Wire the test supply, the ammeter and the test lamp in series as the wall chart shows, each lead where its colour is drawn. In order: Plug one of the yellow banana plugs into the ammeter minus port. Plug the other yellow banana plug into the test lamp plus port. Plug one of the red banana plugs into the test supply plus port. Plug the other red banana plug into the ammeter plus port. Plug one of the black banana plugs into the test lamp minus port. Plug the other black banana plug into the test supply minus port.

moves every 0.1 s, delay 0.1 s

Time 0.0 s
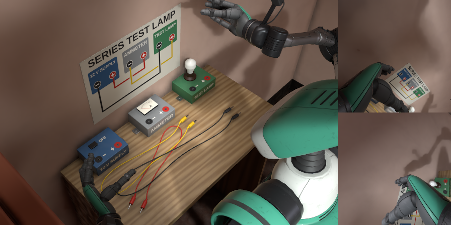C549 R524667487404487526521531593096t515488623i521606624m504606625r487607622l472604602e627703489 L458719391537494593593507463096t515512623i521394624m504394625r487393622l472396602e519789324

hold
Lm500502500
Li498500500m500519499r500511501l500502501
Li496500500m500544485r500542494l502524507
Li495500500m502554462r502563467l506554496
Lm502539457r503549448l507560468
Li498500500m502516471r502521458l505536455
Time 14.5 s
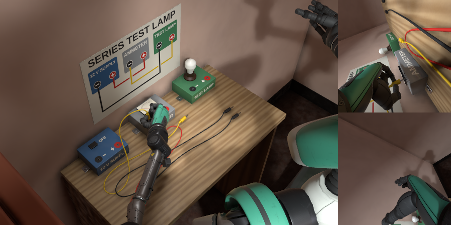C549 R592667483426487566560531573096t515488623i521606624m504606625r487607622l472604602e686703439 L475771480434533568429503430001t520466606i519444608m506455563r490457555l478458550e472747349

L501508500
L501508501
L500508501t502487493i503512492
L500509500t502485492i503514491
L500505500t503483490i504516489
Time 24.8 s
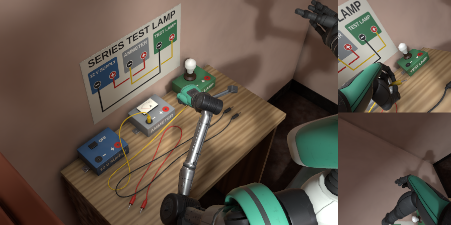C549 R592666483426487566560531573096t515488623i521606624m504606625r487607622l472604602e686703439 L518766488496596527544526414001t518466606i519444608m506456563r490459557l479459551e503771384

L540487521499519526500r500498499
L541492522500518526500t501488493i502512493
L541493522500518526500t501486491i503514491
L540494523500519526500t502483490i503516489
L538495525500519526500t503481488i502518487
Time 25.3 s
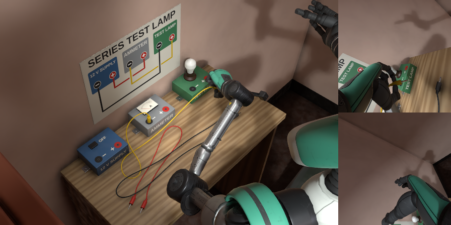C549 R592667483426487566560531573096t515488623i521606624m504606625r487607622l472604602e686703439 L538760500460586533497535406001t518466606i520444608m506455563r490457556l478458551e508762398

L529498531500519526500t503479486i504519486
L517500538500519526500t503478486i505520486e510477518
L499503541500519525500e502477513
L483505539500519525500t502479486e495480508
L473507535500519525500
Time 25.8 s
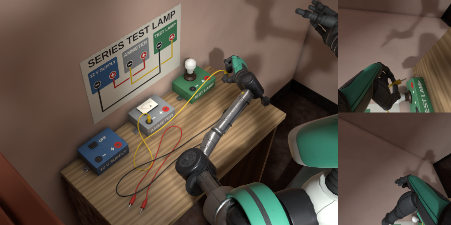C549 R592667483426487566560531573096t515488623i521606624m504606625r487607622l472604602e686703439 L545759519438561549452521415000t518465606i519444608m506455563r490457556l478458551e514751408

L470507532500519524500
L473506525500514518500
L480504518500509511500
L488502511500505505500
L493501506t502480487
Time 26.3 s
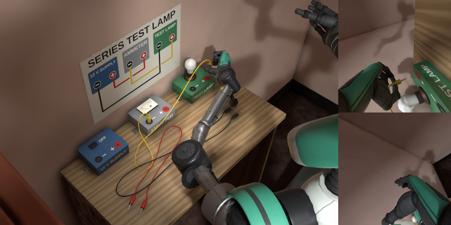C549 R592667483426487566560531573096t515488623i521606624m504606625r487607622l472604602e686703439 L533761534435539565430500429000t518465606i519444608m506455563r490457556l478458551e512743410

L496501503t502484490i504516489m500499499l500499499
Lt501488493i503513493m500499498r500499499
Lt500491495i502510495m500500499
hold
Li502510494m500500501
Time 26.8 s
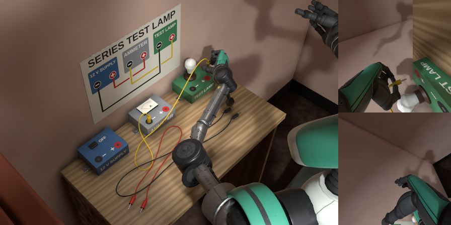C549 R592667483426487566560531573096t515488623i521606624m504606625r487607622l472604602e686703439 L532761535435539565429500430001t518466606i519444608m506455561r490456555l478457550e512743410

hold
hold
hold
L502507499502500500500r500501501l500501501
L503513498504500499500
L503516498505500499500t501489494i503511494
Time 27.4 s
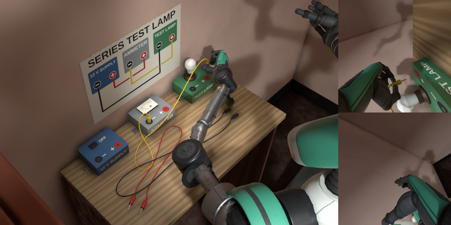C549 R592667483426487566560531573096t515488623i521606624m504606625r487607622l472604602e686703439 L532762535435538566429501430001t518466606i519444608m506454562r490456555l478458550e512744410

L501513498504500499500t501490494i502510494
L500511499
L500507500501500500500l501500500
L500503500
hold
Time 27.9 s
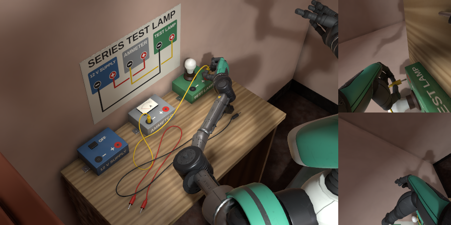C549 R592667483426487566560531573096t515488623i521606624m504606625r487607622l472604602e686703439 L532769534436536568429505430001t518466606i519444608m506454562r490457556l478458551e513749408

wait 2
L500500500
hold
L500501500
L499502500
L499504499
